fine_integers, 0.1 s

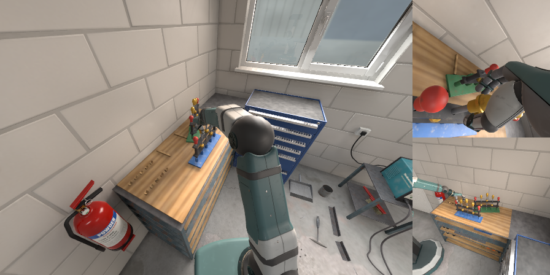R 716 164 247, 21 -17 -96, 86 50 10, 47, tips 15 15 124, 24 77 125, 7 78 125. Base. Head -3 41. Camera 24 168 782, 76 -4 -65, -6 -100 0
71553,16416,24667,14420,24833,-592,4706,1542,1536,12427,2404,7696,12512,664,7788,12515,0,0,0,-590,7115

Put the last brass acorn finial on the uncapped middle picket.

71462,16485,25154,14419,24835,-593,4636,1531,1614,12429,2432,7721,12490,647,7774,12509,-1,1,-1,-581,7117
